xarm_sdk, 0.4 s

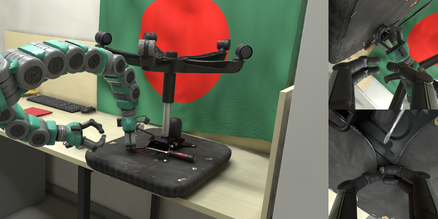R 807 -316 73, 12 -7 -99, -86 -51 -7, 0, tips 0 -10 129, 12 10 131, -12 5 129. L 682 -267 157, 75 -65 -13, 57 53 63, 12, tips 0 15 129, 12 -14 130, -12 -14 130. Camera -407 -931 591, 90 36 -25, 38 -92 7
right.set_servo_cartesian([807.4, -316.3, 73.5, -175.8, -6.9, -59.8])
right.set_gripper_position(2)
right.move_thumb(0.0, -9.7, 129.4)
right.move_index(11.5, 10.2, 130.7)
right.move_middle(-11.5, 5.2, 129.3)
left.set_servo_cartesian([682.0, -267.1, 156.9, 101.4, 50.3, 57.9])
left.set_gripper_position(83)
left.move_thumb(0.0, 15.3, 129.2)
left.move_index(11.5, -14.3, 130.2)
left.move_middle(-11.5, -13.9, 130.3)

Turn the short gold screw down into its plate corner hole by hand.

right.set_servo_cartesian([807.5, -320.6, 72.9, -179.7, -8.2, -30.3])
right.set_gripper_position(102)
right.move_thumb(0.0, -17.5, 130.1)
right.move_index(11.5, 14.2, 130.6)
right.move_middle(-11.5, 15.4, 130.7)
left.set_servo_cartesian([682.1, -267.2, 156.9, 101.3, 50.4, 57.8])
left.set_gripper_position(84)
left.move_thumb(0.0, 15.4, 129.2)
left.move_index(11.5, -14.4, 130.2)
left.move_middle(-11.5, -13.9, 130.2)
